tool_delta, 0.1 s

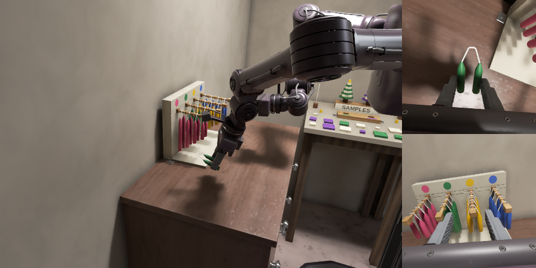R 144 307 1007, -93 12 36, 37 5 93, 54. L 58 436 793, -33 93 18, 10 -15 98, 40. Base. Camera 501, 1 40 92, 100 -3 0

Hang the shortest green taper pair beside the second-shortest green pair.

R544537502499495501513 L490553487494529511490 B500500500
